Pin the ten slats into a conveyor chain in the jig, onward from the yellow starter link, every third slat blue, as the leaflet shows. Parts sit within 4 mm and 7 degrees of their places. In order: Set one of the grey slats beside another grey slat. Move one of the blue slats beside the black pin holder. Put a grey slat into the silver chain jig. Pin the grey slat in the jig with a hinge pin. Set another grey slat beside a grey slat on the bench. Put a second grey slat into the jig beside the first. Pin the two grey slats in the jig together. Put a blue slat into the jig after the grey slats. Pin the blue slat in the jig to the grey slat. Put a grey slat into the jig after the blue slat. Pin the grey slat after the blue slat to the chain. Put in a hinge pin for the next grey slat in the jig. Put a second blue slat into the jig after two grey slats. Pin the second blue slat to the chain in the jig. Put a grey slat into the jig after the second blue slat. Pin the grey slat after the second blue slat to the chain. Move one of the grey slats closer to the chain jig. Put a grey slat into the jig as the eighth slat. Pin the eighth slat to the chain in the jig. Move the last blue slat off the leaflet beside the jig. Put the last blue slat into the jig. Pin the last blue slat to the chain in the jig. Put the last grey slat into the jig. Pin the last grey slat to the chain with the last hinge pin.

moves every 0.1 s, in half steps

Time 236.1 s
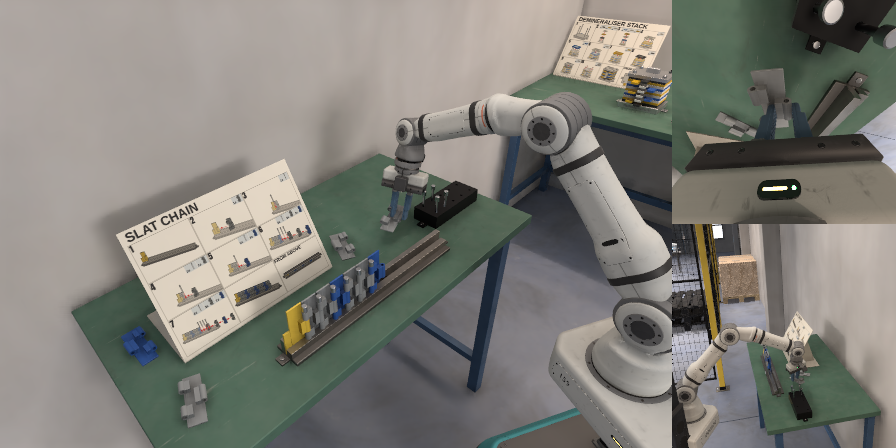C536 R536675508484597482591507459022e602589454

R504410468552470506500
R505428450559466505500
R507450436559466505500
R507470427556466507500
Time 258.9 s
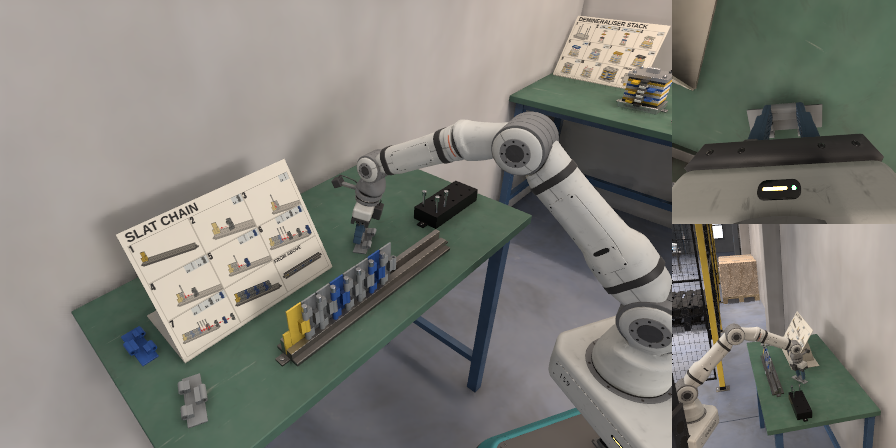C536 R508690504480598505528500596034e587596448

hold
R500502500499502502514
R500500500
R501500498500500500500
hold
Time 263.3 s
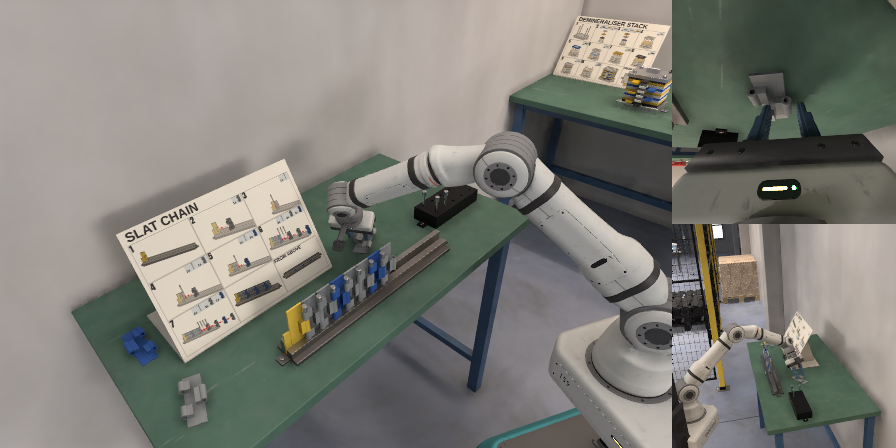C536 R509689505516584552404500529036e575601437

R501504502
hold
R500500500500500500464
R500500500
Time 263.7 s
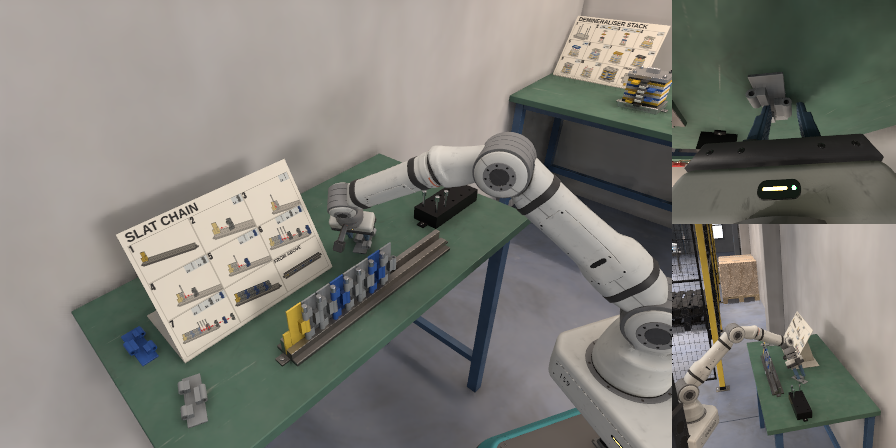C536 R509690505516584552404500529034e575601438

hold
hold
hold
hold
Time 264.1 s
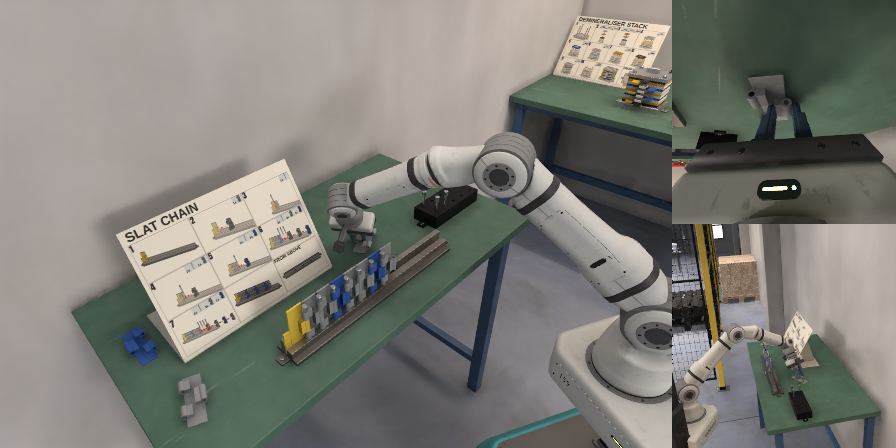C536 R509690505516584552404500529022e575601438

R500480500
R500458500502500501500
R500440500508506508500
R500432500516514519500
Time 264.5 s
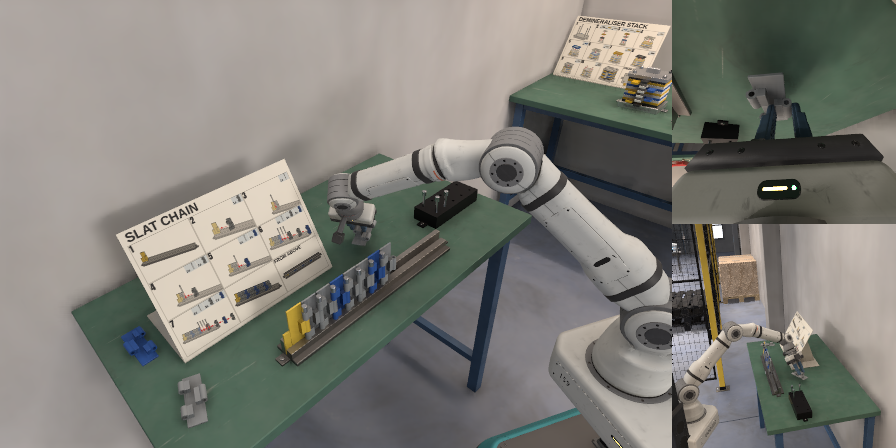C536 R509681505514583555405495532022e577598436

R502426499525524530500
R507422496529530537500
R508424492530532543500
R511426491528532549500
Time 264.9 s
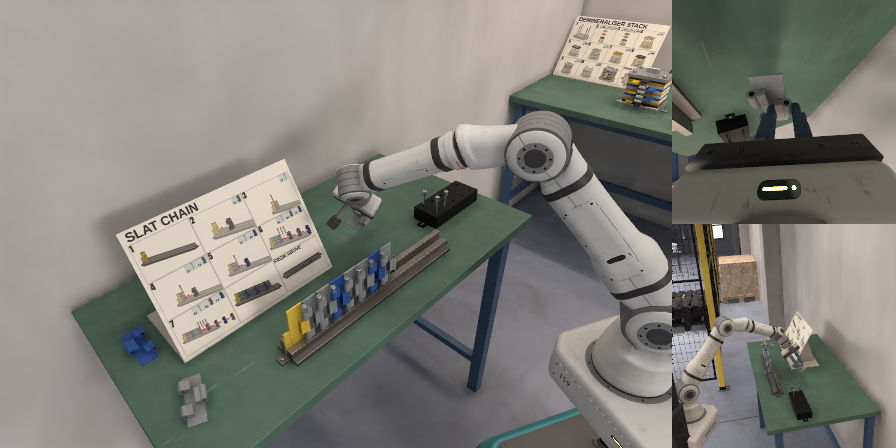C536 R510665504504573569420461546022e585588430

R514430485527530553500
R520436480525528554500
R526446472520524557500
R533456461515522558500
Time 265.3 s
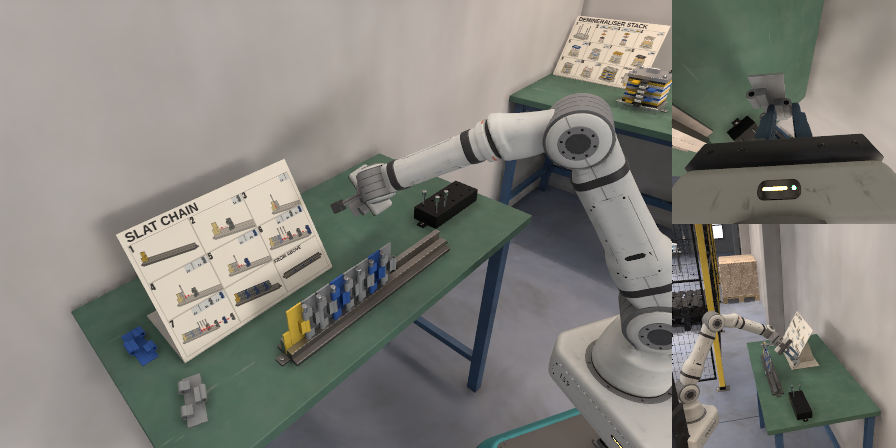C536 R515652499491559580453427549022e596579422

R541464455510518561500
R544474452506516562500
R545484450499514564500
R543490449493512564500
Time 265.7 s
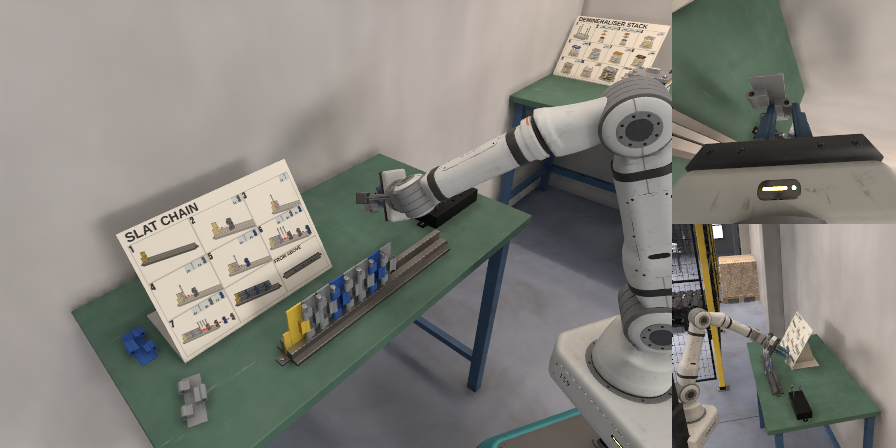C536 R524647489475549583497414550022e612570415

R545494450489510563500
R545498448485508562500
R546502446479508561500
R546506446474506559500
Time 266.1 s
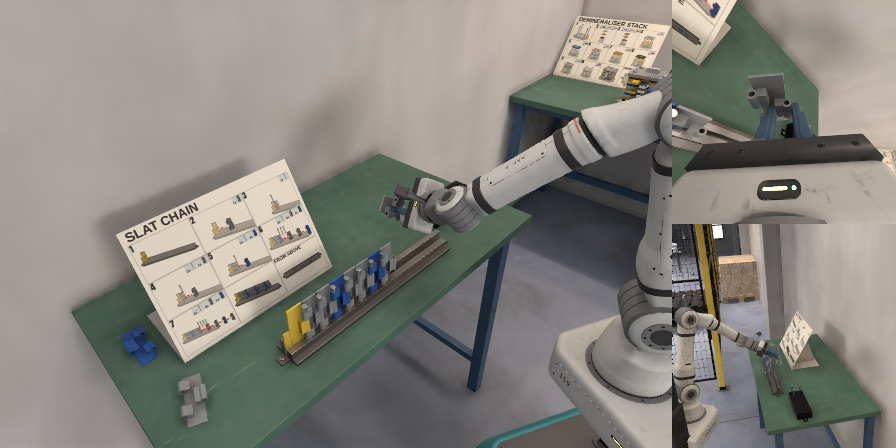C536 R533647479460545580532425558022e627566409

R546512446470506558500
R546520446465506555500
R543538449459508551500
R537556456455510544500
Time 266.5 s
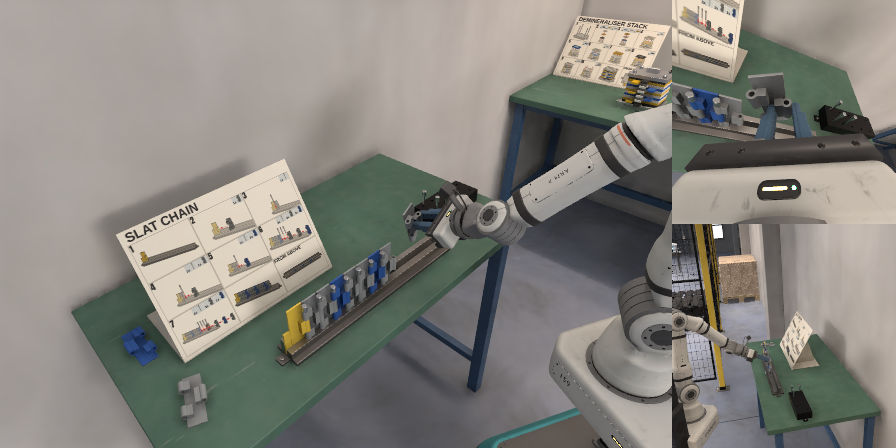C536 R542651468446545571559460570022e641564404

R517570474456514534500
R498572493458516526500
R483558508466514518500
R482538514478512513500
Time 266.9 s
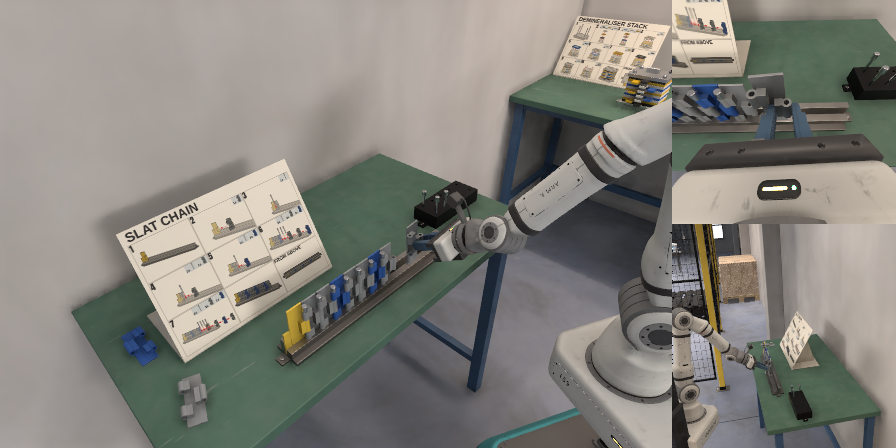C536 R543666465443554562572496570022e635565407

R487522511488506507500
R490514508
hold
R498500501
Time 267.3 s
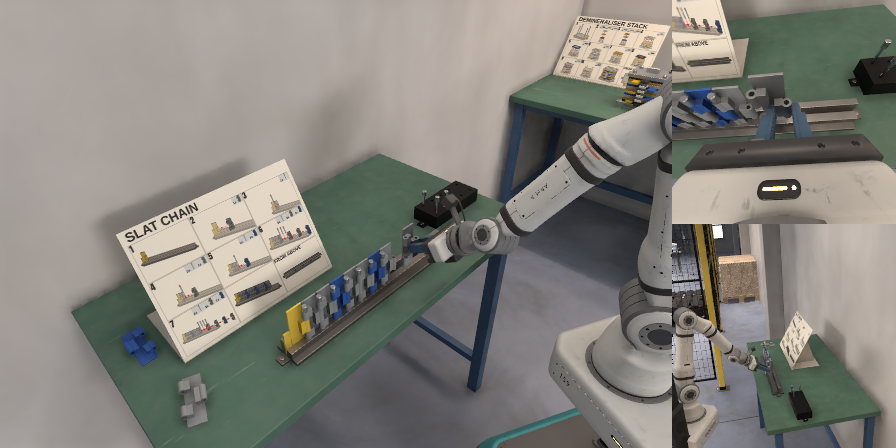C536 R541669467443555561573500569022e630565409

hold
hold
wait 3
R493502504501500502500
R483506508
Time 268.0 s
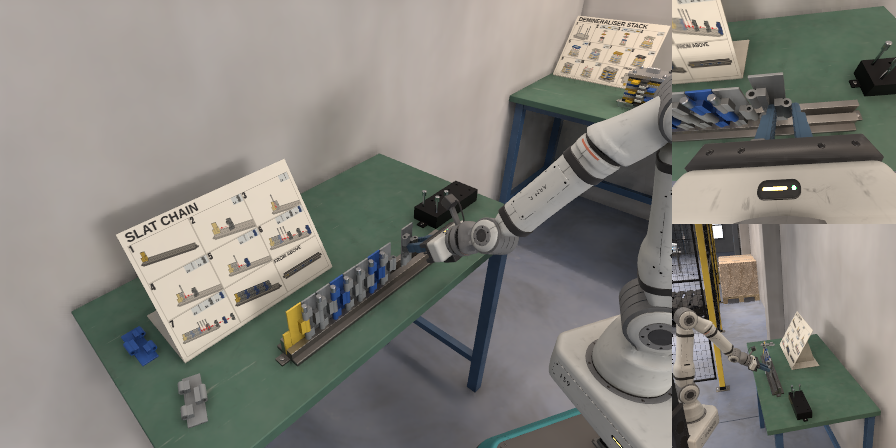C536 R540669467442554561573500569022e629566409

R480508511
R483508510
R492508506
R495512503
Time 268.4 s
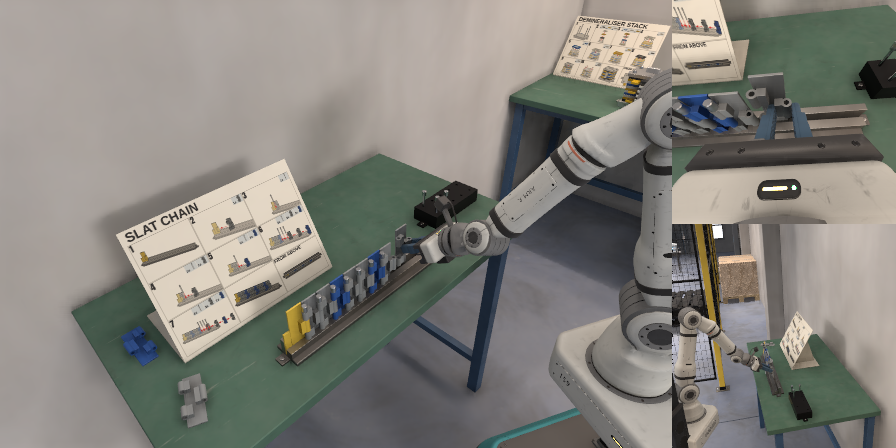C536 R537671469442554561573500569022e624567411

R498516501
R498522499
R498522499
R498518499
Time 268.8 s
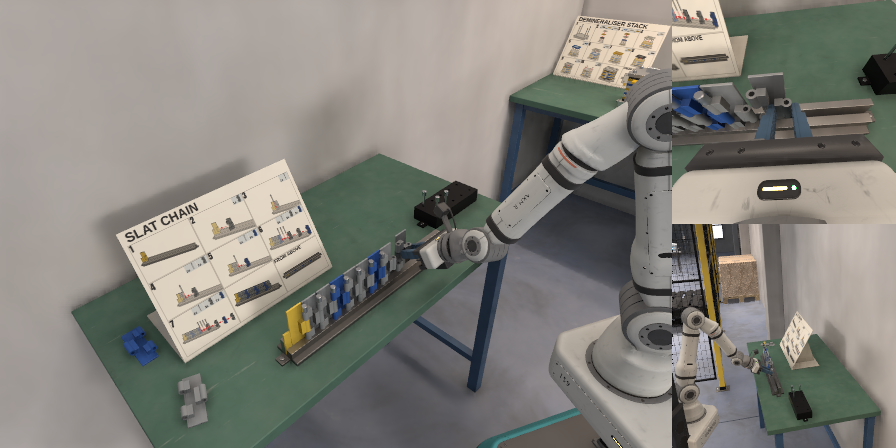C536 R537675469442554561573500569022e621568413

R497512497
R493506494
R488500491
R486500490
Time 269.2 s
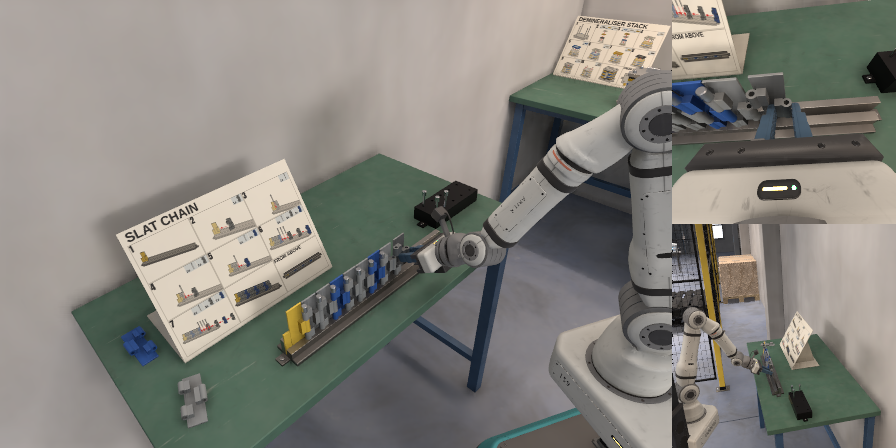C536 R536677467442554561573500569022e618568413

R488500491
R491500494
R495500497
R497500497
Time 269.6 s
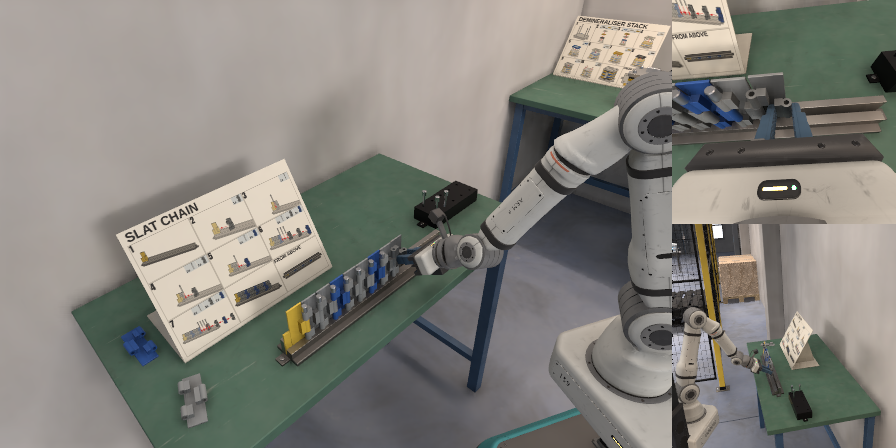C536 R534677466442554561573500568022e617568412

hold
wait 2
R500500500500500500510
R500500500500500500508
hold
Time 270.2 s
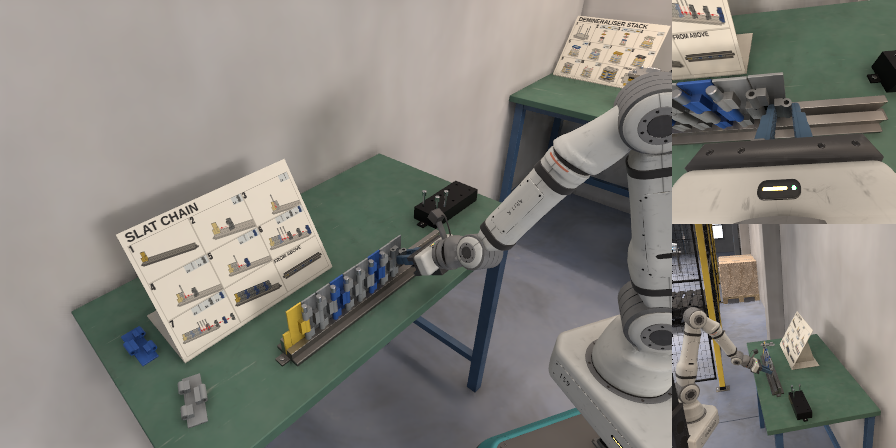C536 R534677466442554561573500569022e617568412

hold
hold
hold
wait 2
R511490489
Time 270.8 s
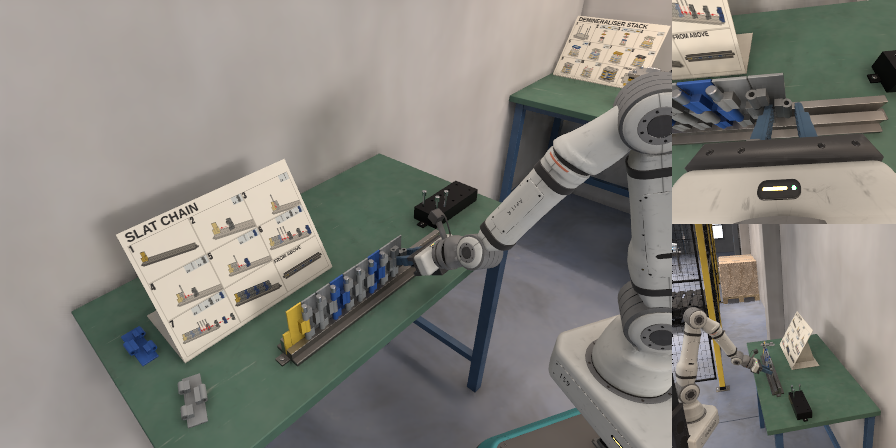C536 R534677465442554561573500569030e617568412

R523478477
R534464466504500499500
R538452467509500496500
R535424493521506493500
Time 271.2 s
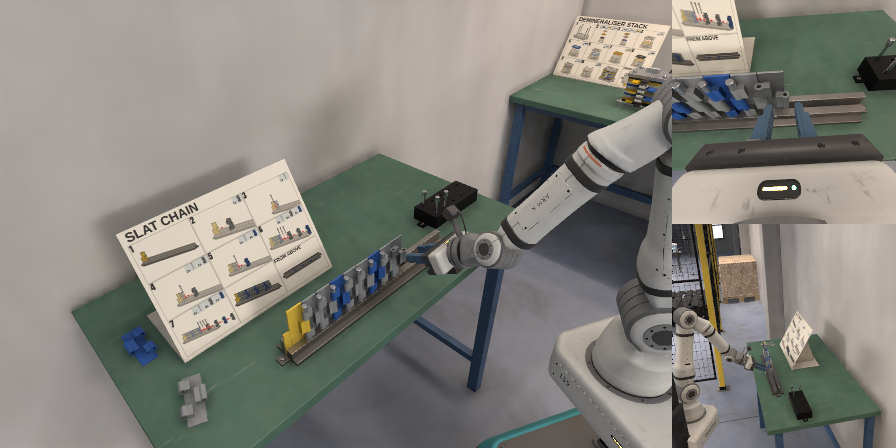C536 R541668459443552564573496568030e628566407

R533400525528514489500
R535406561525524478500
R542424588517534467500
R548452600507540458500
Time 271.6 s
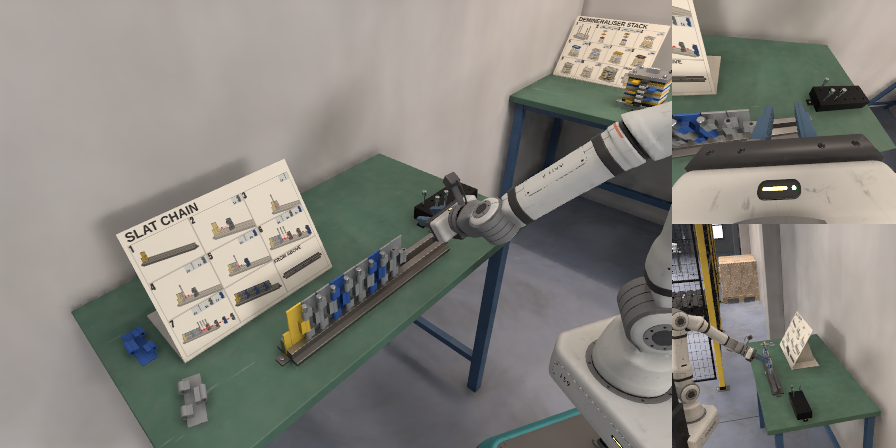C536 R549650473466549581581472551030e639564404

R548476600494540455500
R549492596479538455500
R547500594468534456500
R546506589458528464500
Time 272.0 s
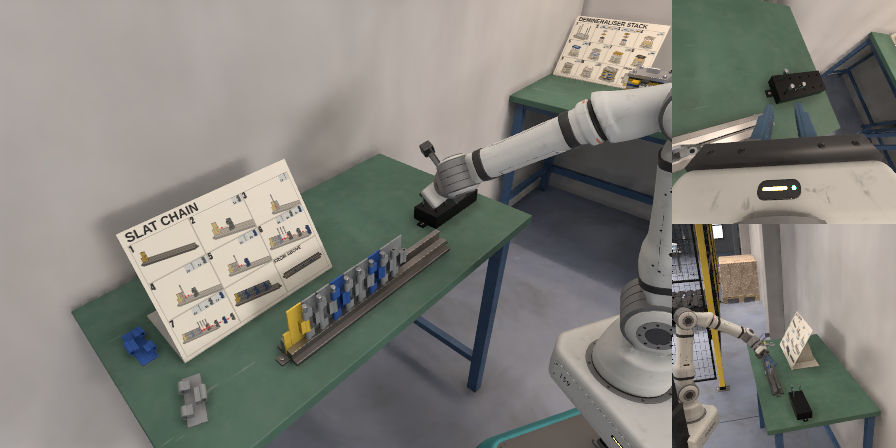C536 R559648493505567574580453537030e630565410

R544510589450522472500
R542510588443514482500
R539512587439506494500
R534514588440496507500
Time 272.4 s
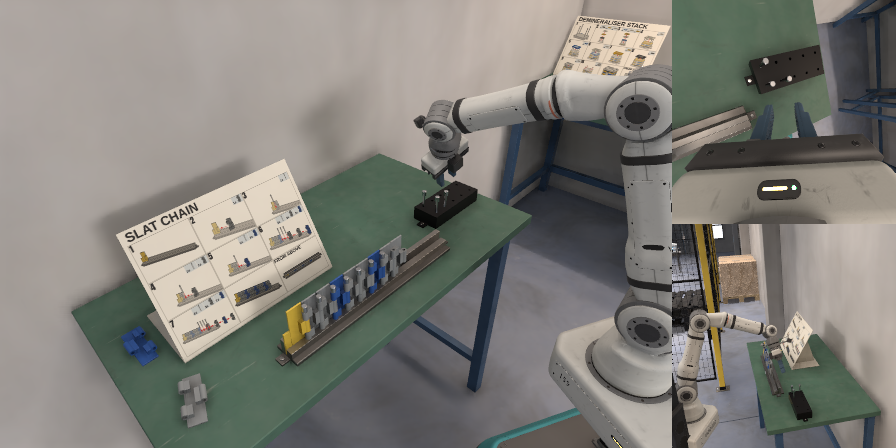C536 R567650512518590539579463549030e621569424

R532516587444490516500
R524530573451486520500
R516544550459484520500
R508546523471486515500
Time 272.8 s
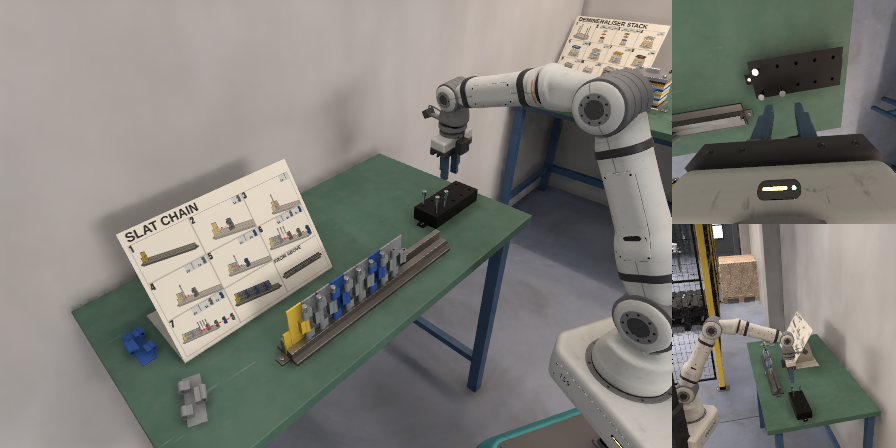C536 R572657525503600507576493565030e618576443

R502538507481490509500
R499526498491494504500
R498516499
R501508498
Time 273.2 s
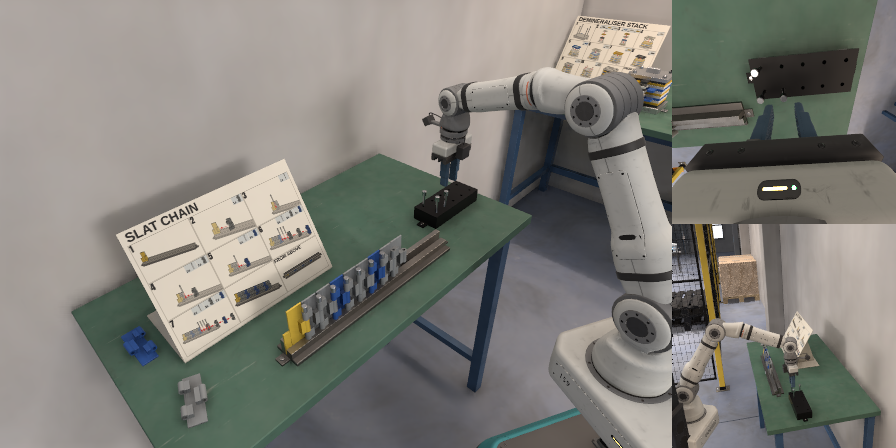C536 R571662525500600501573500568030e618579448

R501504498500500500500
hold
hold
hold
R500516500498500499500
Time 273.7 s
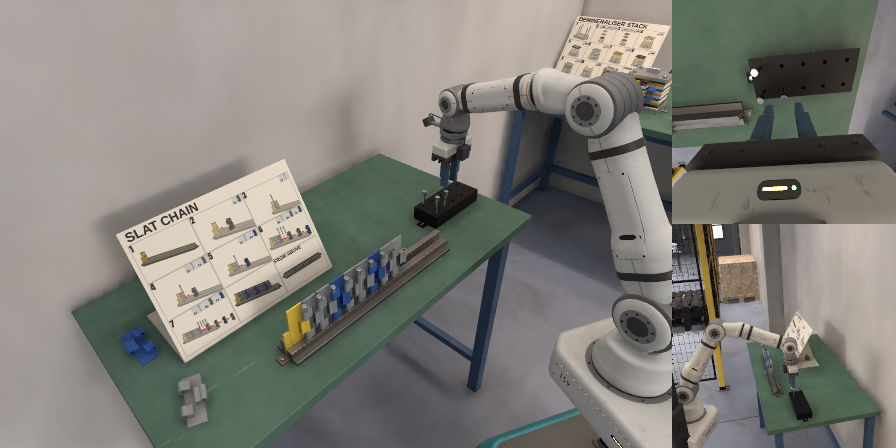C536 R572663525500600501573500568030e618579448

R499532502
R499540502498498499500
R500532500
R502526501
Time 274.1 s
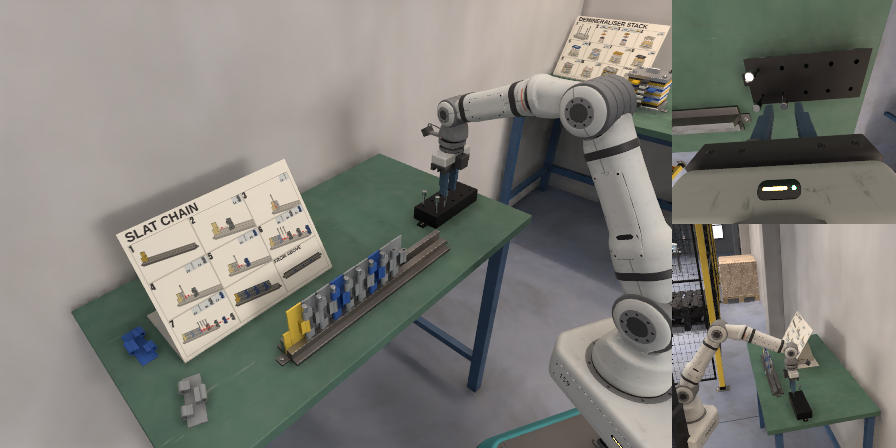C536 R571670525500600499573500569030e616581450

R500518500
R500510500
hold
hold
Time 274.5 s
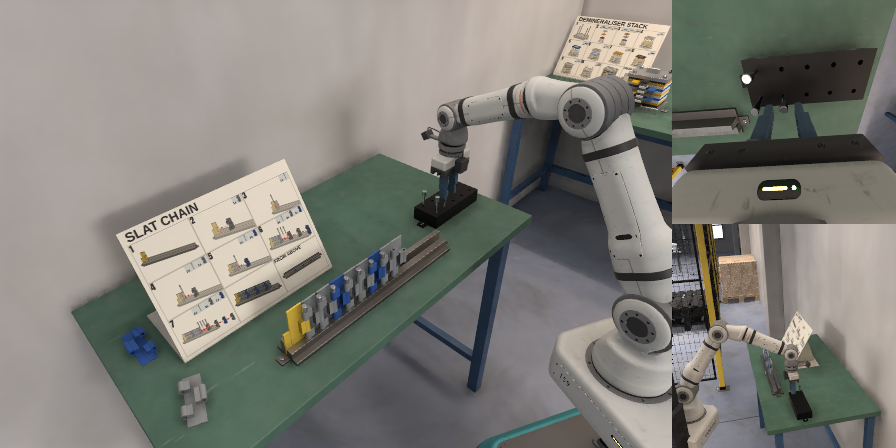C536 R572672525500600499573500569030e616581451

R500498500500502500470
hold
hold
R500500500
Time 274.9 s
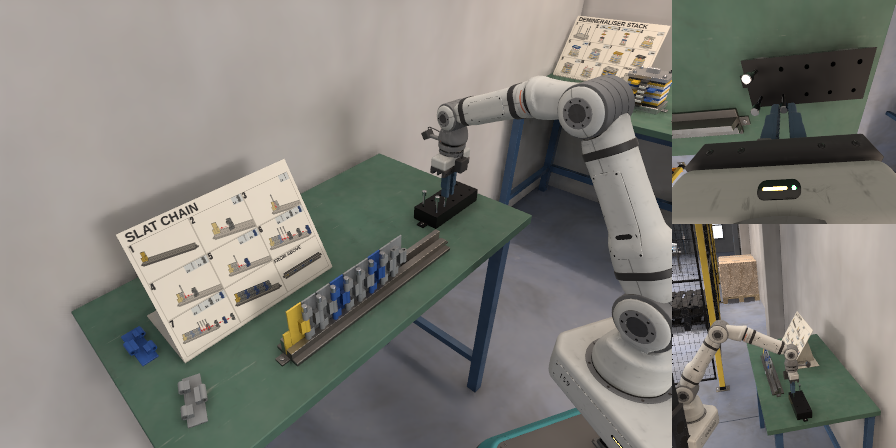C536 R572672525500600499573500568011e616581451

hold
hold
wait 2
R500482500
R500462500
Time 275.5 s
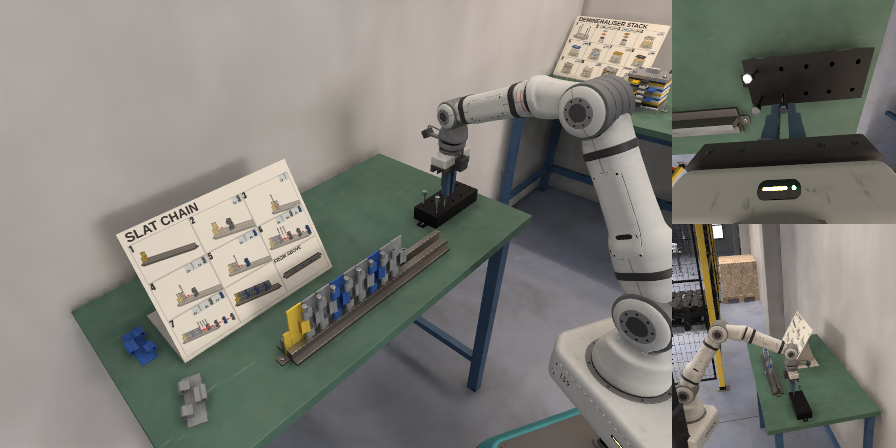C536 R571670525500600499573500568011e616581451

R500444500
R500438500
R500430500
R497418495
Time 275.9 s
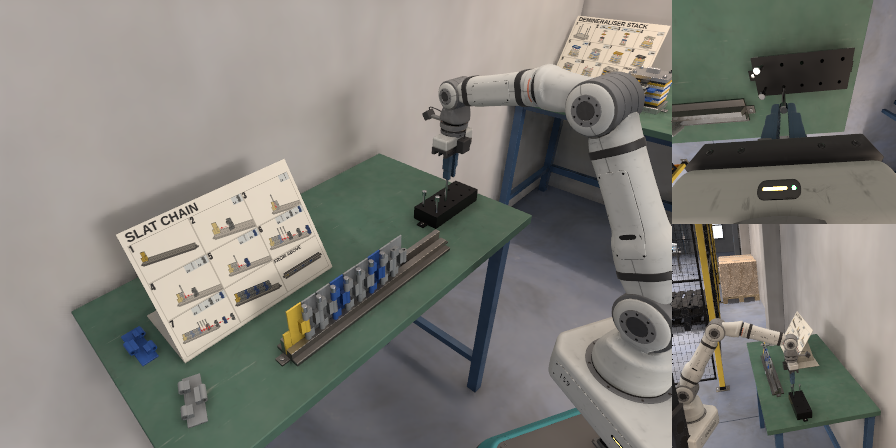C536 R572656525500600500573500568011e618579448

R491402487
R485388477
R478382465
R471388453
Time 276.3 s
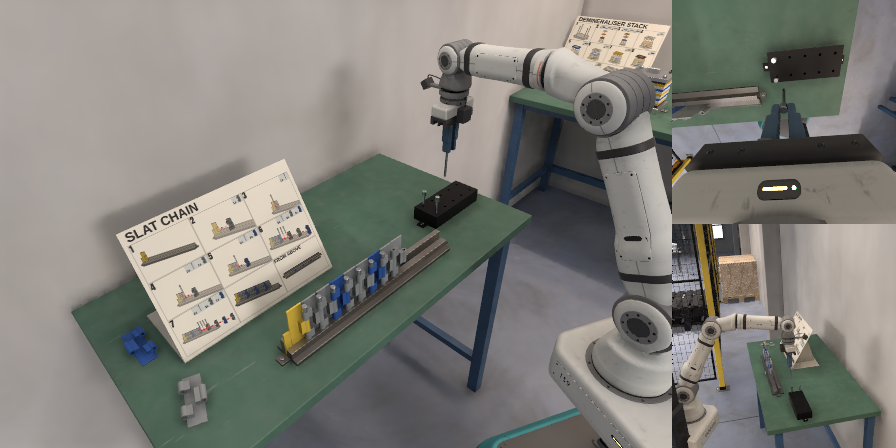C536 R568632519500600500573500568011e619576443

R460408433
R448432416
R440456401
R435474395
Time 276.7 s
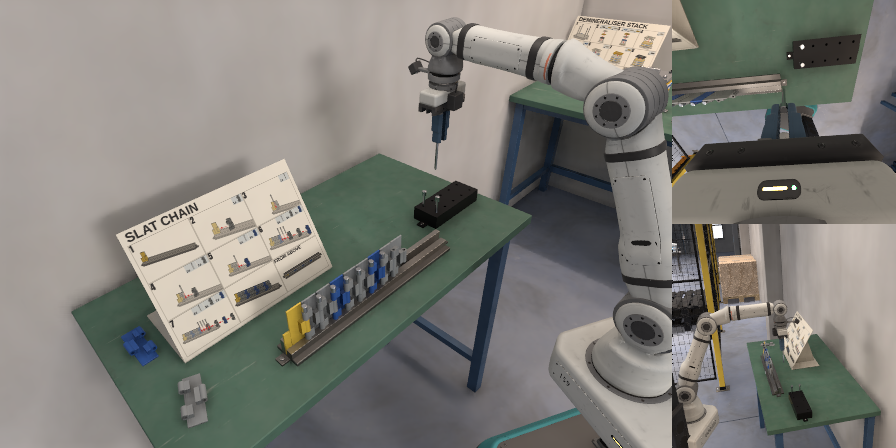C536 R557619501500600500573500568011e618573434

R434488391
R434498391
R434506391
R434512393
